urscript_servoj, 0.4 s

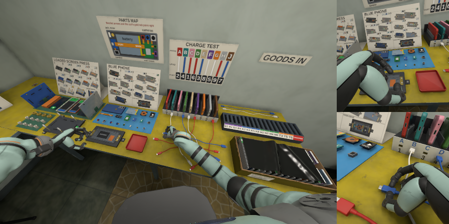R joints 17 13 -32 88 12 -54 90, 494 -54 800, 20 53 -82, 94 -35 1, 2, tips 15 28 90, 19 48 92, 5 38 53. L joints -8 58 9 129 89 -68 59, 375 290 1014, 2 -57 -82, -100 -4 0, 14, tips 14 -21 90, 14 -58 92, 5 -36 62. Torso joints 318. Base. Head -8 44. Camera 101 -10 1447, 67 -10 -74, -14 -99 1
servoj([0.2883, 0.2191, -0.5601, 1.5443, 0.2100, -0.9484, 1.5678]) # right
rq_move(249) # right
set_thumb([0.015, 0.028, 0.090]) # right
set_index([0.019, 0.048, 0.092]) # right
set_middle([0.005, 0.038, 0.053]) # right
servoj([-0.1338, 1.0192, 0.1645, 2.2514, 1.5602, -1.1934, 1.0365]) # left
rq_move(212) # left
set_thumb([0.014, -0.021, 0.090]) # left
set_index([0.014, -0.058, 0.092]) # left
set_middle([0.005, -0.036, 0.062]) # left
set_torso([0.318])
set_base([0.000, 0.000, 0.0000])
set_head([-0.1405, 0.7753])

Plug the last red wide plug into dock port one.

servoj([0.2875, 0.2183, -0.5602, 1.5397, 0.2077, -0.9422, 1.5664]) # right
rq_move(255) # right
set_thumb([0.016, 0.036, 0.087]) # right
set_index([0.017, 0.040, 0.087]) # right
set_middle([0.005, 0.038, 0.052]) # right
rq_move(211) # left
set_middle([0.005, -0.036, 0.063]) # left
set_base([0.000, 0.000, 0.0003])
